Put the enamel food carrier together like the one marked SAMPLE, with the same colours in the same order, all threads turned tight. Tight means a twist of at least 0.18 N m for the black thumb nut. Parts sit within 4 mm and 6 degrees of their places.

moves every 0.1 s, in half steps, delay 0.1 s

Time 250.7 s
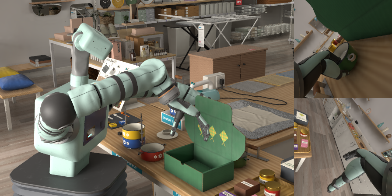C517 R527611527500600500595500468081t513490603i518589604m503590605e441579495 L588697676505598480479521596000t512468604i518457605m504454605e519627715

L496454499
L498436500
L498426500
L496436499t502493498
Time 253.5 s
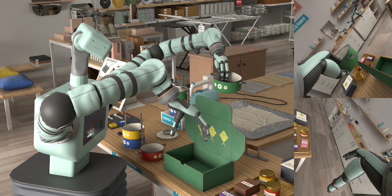C517 R527612527500600500595500468081t513490603i518589604m503590605e441579495 L572604657506597477477524594000t512468605i518456605m503455606e505588723

L423498404492544500500
L421498405494544500500
L421502404493544502500e532494463
L423510404491544502500e538498456
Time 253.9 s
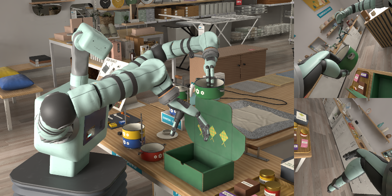C517 R527612527500600500595500468081t513490603i518589604m503590605e441579495 L555605636497596472509528596000t512468605i518456605m503455606e509588719

L425518406491544502500
L426530409493544504500
L430542412493544504500
L434548417493542504500
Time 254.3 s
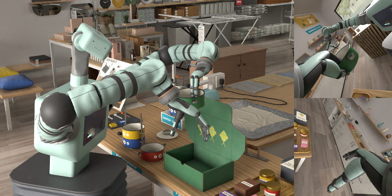C517 R527612526500600500595500468081t513490603i518589604m503590605e441579495 L539610615486595471539532586000t512468605i518456605m503455606e518589709

L442548427493538504500
L456538447495528503500
L469524467495518503500
L483510485
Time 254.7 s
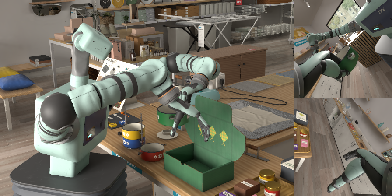C517 R527612526500600500595500468081t513490603i518589604m503590605e441579495 L528620601477593473558536573000t512468605i518456605m503455606e527594696

hold
hold
hold
hold
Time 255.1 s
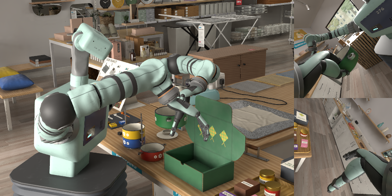C517 R527611526500600500595500468081t513490603i518589604m503590605e441579495 L527621600476593472560537571000t512468605i518456605m503455606e528595695

hold
hold
hold
L499498504
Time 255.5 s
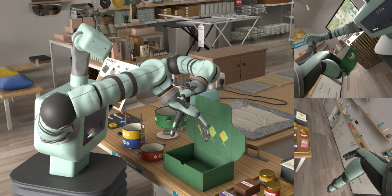C517 R527612526500600500595500468081t513490603i518589604m503590605e441579495 L527621600476593472559537571000t512468605i518456605m503455606e528596695

hold
L498496501
hold
B499501503
B497506511
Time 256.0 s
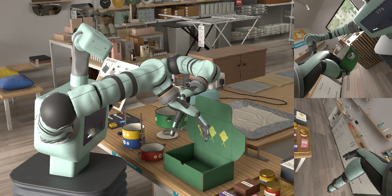C517 R527612526500600500595500468081t513490603i518589604m503590605e441579495 L527621600476593472559537571000t512468605i518456605m503455606e528596695

B493513522
B489519533
B485525544
B482530553
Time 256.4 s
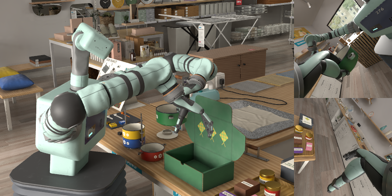C517 R531612538500600501596500474081t513490603i518589604m503590605e448579502 L527621611477593471555537575000t512468605i518456605m503455606e521596708

B479534561
B477538567
B475540572
B474541575
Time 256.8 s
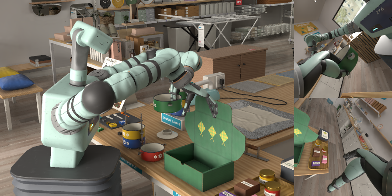C517 R540612577500600500600500492081t513490603i518589604m503590605e465579526 L522621649483593467540537584000t512468605i518456605m503455606e499596741

B474542576
B474542575
B475540572
B476538567
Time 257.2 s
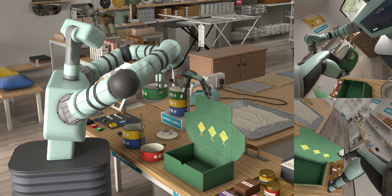C517 R541612628500600500599500515081t513490603i518589604m503590605e480579559 L507621693491593464519537591000t512468605i518456605m503455606e463596777

B479534561
B482530554
B485525545
B489519534
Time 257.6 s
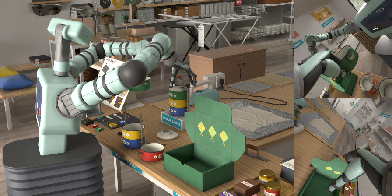C517 R532611668500600500594500534081t513490603i518589604m503590605e486579589 L486621726499593462502538593000t512468605i518456605m503455606e428596799

B493513523
B496507511
hold
hold
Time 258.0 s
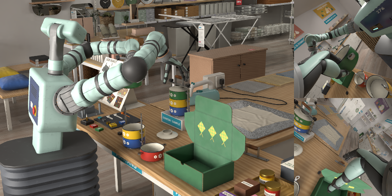C517 R527611684500600500591500541081t513490603i518589604m503590605e486579601 L476621737502593463495538593000t512468605i518456605m503455606e413596806

hold
hold
hold
hold
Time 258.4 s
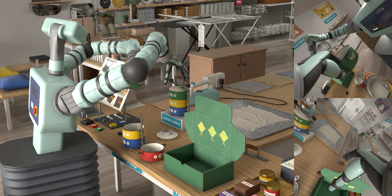C517 R527612682500600500591500541081t513490603i518589604m503590605e486579601 L477621736501593463495537593000t512468605i518456605m503455606e413596806

hold
hold
L499500498
L499516496
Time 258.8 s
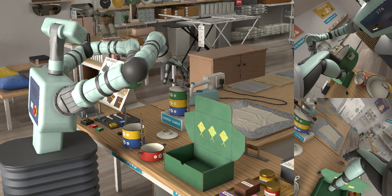C517 R527612683500600500591500541081t513490603i518589604m503590605e486579601 L477621737501593463495537593000t512468605i518456605m503455606e413596806

L500540494
L500566494
L502586492500500502500
L501592494
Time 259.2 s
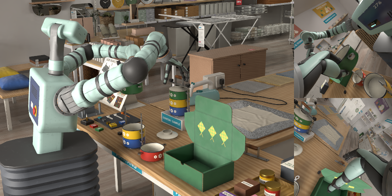C517 R527612683500600500591500541081t513490603i518589604m503590605e486579601 L477631735501593463495537593000t512468605i518456605m503455606e414600807

L499588496
L497574497
L496560499t501491497i500503499m500504498
L498546500
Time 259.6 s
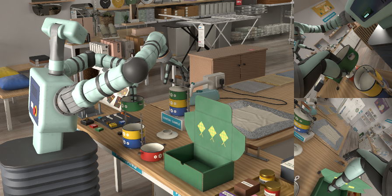C517 R527612683500600500591500541081t513490603i518589604m503590605e486579601 L478650735500593463494537593000t512468605i518456605m503455606e416610807

L498534500
L498516500
hold
hold
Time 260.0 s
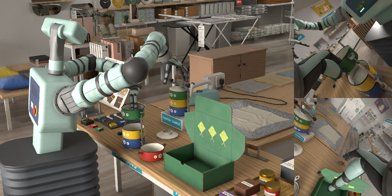C517 R527612683500600500591500541081t513490603i518589604m503590605e486579601 L478659735500593463494537593000t512468605i518456606m503455605e417614807

hold
hold
hold
hold
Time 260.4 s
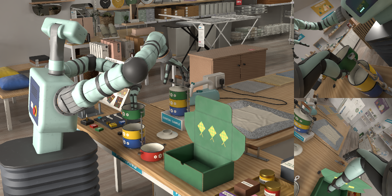C517 R527612683500600500591500541081t513490603i518589604m503590605e486579601 L478659734500593463494537593000t512468605i518456606m503455605e417614807

L496496499
hold
hold
L498500501500504502500
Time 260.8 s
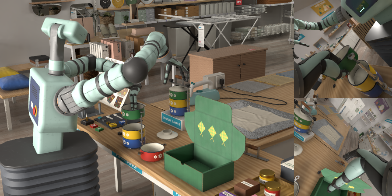C517 R527612683500600500591500541081t513490603i518589604m503590605e486579601 L478659734501593463494537593000t512468605i518456606m503455605e416614807

L498504501501508502500
L498512500
L496520499
L496524499
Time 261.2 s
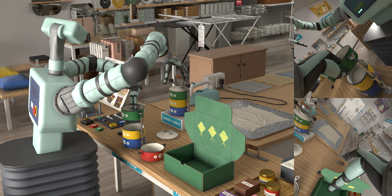C517 R527612683500600500591500541081t513490603i518589604m503590605e486579601 L478661735498593464497536593000t512468605i518456606m503456605e418615806

L498522500
L498520500
L498518500
L498510500
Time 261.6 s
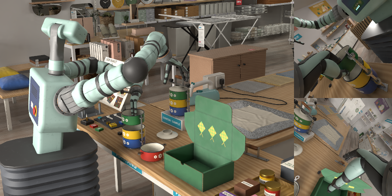C517 R527612683500600500591500541081t513490603i518589604m503590605e486579601 L478667735498593464497536593000t512468605i518456606m503456605e418618806

hold
hold
hold
L498508500498502501500
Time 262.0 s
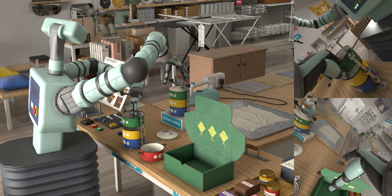C517 R527612683500600500591500541081t513490603i518589604m503590605e486579601 L478668735498593464497536593000t512468605i518456606m503456605e419619806

L498518500
L498520500
L498518500500502500500t501494498i500503499m500502499
Lt500498500i500501500m500501500
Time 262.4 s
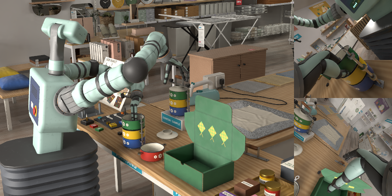C517 R527612683500600500591500541081t513490603i518589604m503590605e486579601 L478673735497593463498537593000t512468605i518456606m503456605e419621805

Lt500501500i500499500m500499500
L498498500t500501500i500499500m500498500
Lt500501500i500498500m500498500
Lt500502500i500497500m500497500
Lt500506500i500493500m500494500
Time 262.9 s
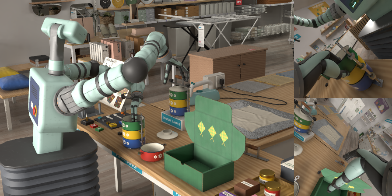C517 R527612683500600500591500541081t513490603i518589604m503590605e486579601 L478674735497593463498537593003t512470605i518455606m503454605e420622805

Lt501507500i500491500m500492500
hold
Lt501502500
hold
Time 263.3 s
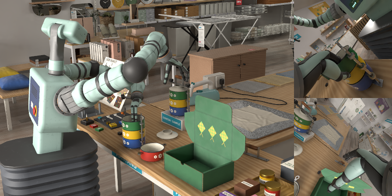C517 R527612683500600500591500541081t513490603i518589604m503590605e486579601 L478674735497593463498537593017t512476605i518447606m503447605e420622805

hold
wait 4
L498480500
L498462500
L496444499
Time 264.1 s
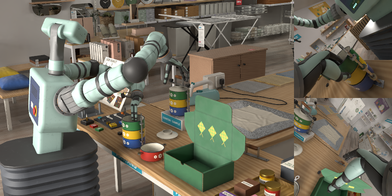C517 R527612683500600500591500541081t513490603i518589604m503590605e486579601 L478671735497593463498537593018t513476605i518445606m503445606e420621805

L497430497
L498424500
L498424500498498500500
L501438502494494499500
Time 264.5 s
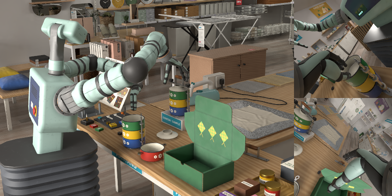C517 R527612683500600500591500541081t513490603i518589604m503590605e486579601 L478656735497593463498537593018t513476605i518445606m503445606e418614806

L505454505486490497500
L510472511477482492500
L513484516468474490500
L512490518464472489500
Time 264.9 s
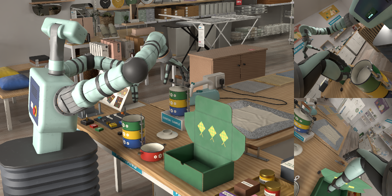C517 R527612683500600500591500541081t513490603i518589604m503590605e486579601 L480647736506587451490549587018t513476605i518445606m503445606e414613808

L513492516464472489500
L515492514463472491500
L515494514465472491500
L512496511473478491500
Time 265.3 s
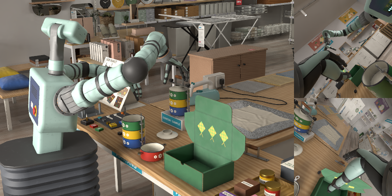C517 R527612683500600500591500541081t513490603i518589604m503590605e486579601 L484645739524570432478572566018t513476605i518445606m503445606e405624812

L507496506481484493500
L502496500488492497500
hold
hold
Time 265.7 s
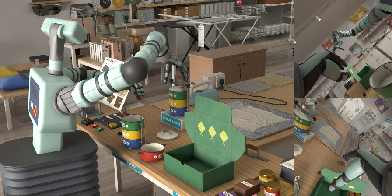C517 R527612683500600500591500541081t513490603i518589604m503590605e486579601 L486645740533560427475580554018t513476605i518445606m503445606e400632812

hold
hold
L499498498
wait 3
L504494499500496498500e504496499
L516488502497490495500e509494498
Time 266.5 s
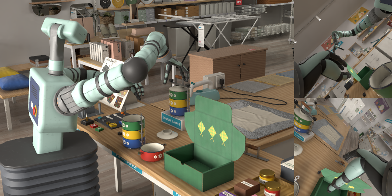C517 R527612683500600500591500541081t513490603i518589604m503590605e486579601 L487645740534560427475580554018t513476605i518445606m503445606e401633812

L534480505494484492500e514498495
L555474510495474488500e520500493
L572472516495464486500e525498492
L585474524496456491500e532498490
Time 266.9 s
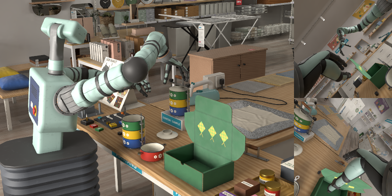C517 R527612683500600500591500541081t513490603i518589604m503590605e486579601 L497640742549554432472584547018t513476605i518445606m503445606e403631811

L591482532501450496500e534498488
L593496540507446504500e537496485
L586514543515446514500e540494481
L574532540522450526500e542490480
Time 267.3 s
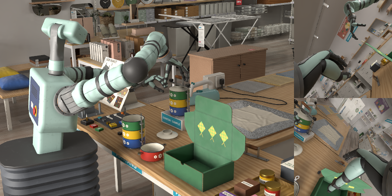C517 R527611683500600500591500541081t513490603i518589604m503590605e486579601 L518639751570556456457583536018t513476605i518445606m503445606e410630809

L556548531527460538500e545488478
L535556517531474547500e546482475
L516554504530486553500e546474473
L499544489525498554500e547468471
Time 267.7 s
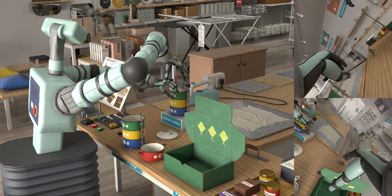C517 R527611683500600500591500541081t513490603i518589604m503590605e486579601 L529651758556582487426557537018t513476605i518445606m503445606e420627804

L485528480522508553500e547462471
L478510472517514548500
L475498469512516542500
L473488470508516535500e532462471
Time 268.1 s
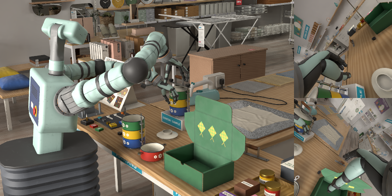C517 R527612683500600500591500541081t513490603i518589604m503590605e486579601 L525658753521598498415520548018t513476605i518445606m503445606e429619798

L474484473503516528500e525466475
L479484478503514521500e520476478
L484488483503512513500e515486483
L492490492500506506500
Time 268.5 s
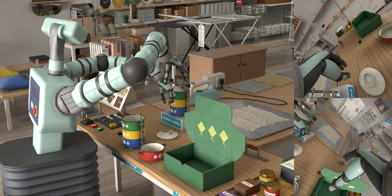C517 R527612683500600500591500541081t513490603i518589604m503590605e486579601 L520655748502600500419501559018t513476605i518445606m503445606e434611793

hold
L496498501
hold
hold
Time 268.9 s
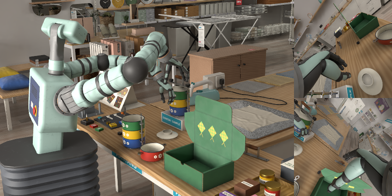C517 R527612683500600500591500541081t513490603i518589604m503590605e486579601 L519655747500600500420500560018t513476605i518445606m503445606e435610792

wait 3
L496496501
hold
hold
L498520500i500501500m500501500
L498548501t500505500i500496500m500495500
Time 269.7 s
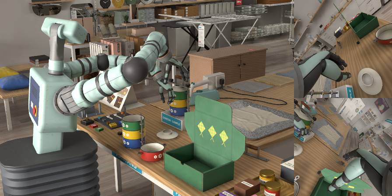C517 R527612683500600500591500541081t513490603i518589604m503590605e486579601 L519655748500600500420500560018t513476605i518445606m503445606e435610793

L498578501t500511500i500490500m500490500
L496600499t500516500i500485500m500484500
L496604501t500518499i500482499m500482499
L496598501t500514499i500486499m500486499e505556487
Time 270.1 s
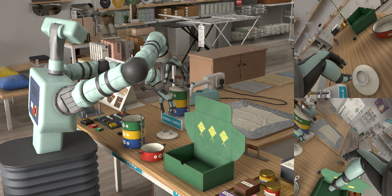C517 R527612683500600500591500541081t513490603i518589604m503590605e486579601 L519672748500600500420500560036t513485605i518437606m503436606e435620792

L496574499500500500500
L496546499
L498520500t500502500
hold
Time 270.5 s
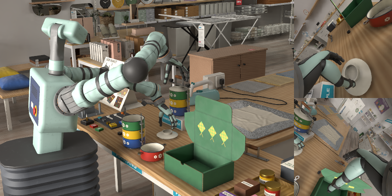C517 R527612683500600500591500541081t513490603i518589604m503590605e486579601 L519689748499600500420500560062t513498604i518423605m503423605e435629790

hold
hold
L496508499
L496522499
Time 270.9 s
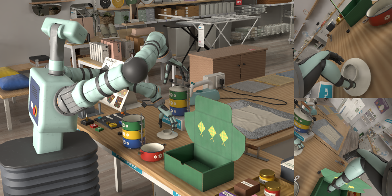C517 R527612683500600500591500541081t513490603i518589604m503590605e486579601 L519690748500600500420500560064t513499604i518423605m503423605e435630790

L498524501
L498518501499500498500
L496508499
hold
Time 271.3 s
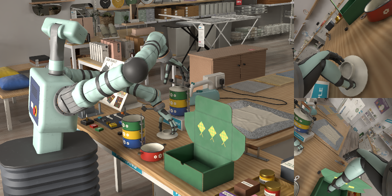C517 R527612683500600500591500541081t513490603i518589604m503590605e486579601 L519696748500600500420500560064t513499604i518423605m503423605e435634789

hold
L498498500t500494500i500507500m500506500
Lt500488500i500513500m500512500
Lt500488500i500514500m500512500
Lt500489500i500513500m500512500
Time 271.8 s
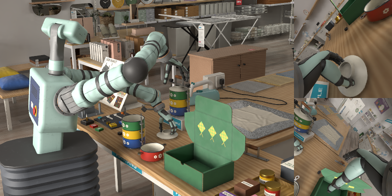C517 R527612683500600500591500541081t513490603i518589604m503590605e486579601 L519696748500600499420501560050t513493605i518431605m503430605e435634789

Lt500499500i499501500m501499500
Lt500493500i499502500m501499500
Lt501488499i499504499m501500499
Lt501487499i500506499m500502499
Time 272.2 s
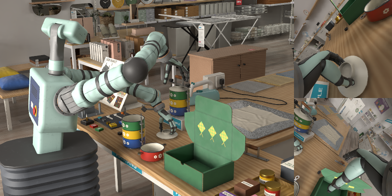C517 R527612683500600500591500541081t513490603i518589604m503590605e486579601 L519696748501600499420501560049t512493605i518432605m504431605e435634789

Li500508499m500504499
Lm500505500
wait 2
L498482500
L498466500
L496452499
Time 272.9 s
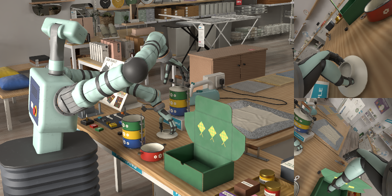C517 R527612683500600500591500541081t513490603i518589604m503590605e486579601 L519695748501600499420501560048t513492605i518432605m503431605e435633789

L496446499
L498454500
L498470501
L498482500
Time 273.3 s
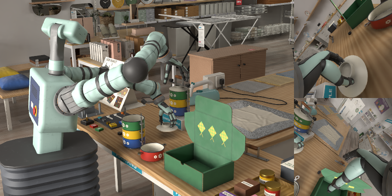C517 R527612683500600500591500541081t513490603i518589604m503590605e486579601 L519685747501600500420501560048t513492605i518432605m503431605e435628791

hold
hold
hold
L494472499500496500500
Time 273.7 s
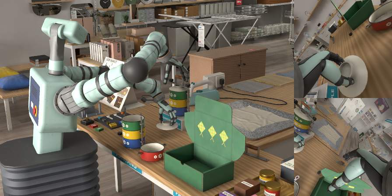C517 R527612683500600500591500541081t513490603i518589604m503590605e486579601 L519683747500600499420501560048t513492605i518432605m503431605e435627791

L490444498500494500500e500460508
L480418489502490500500
L464402478502486499500
L441404464500484498500
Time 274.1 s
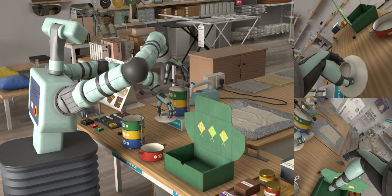C517 R527612683500600500591500541081t513490603i518589604m503590605e486579601 L516670746501600500416500555048t513492604i518432605m503431605e434618794

L424414452500484500500
L415426445500484500500
L410432442500484500500
L408434441502484500500
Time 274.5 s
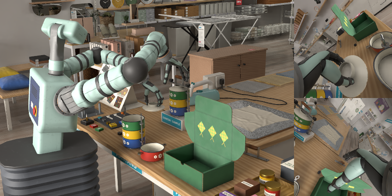C517 R527612683500600500591500541081t513490603i518589604m503590605e486579601 L500652735502600501410501544048t513492604i518432605m503431605e428602798

L408442441502484500500
L413470445502482500500
L426504452500482502500
L454536472500488502500
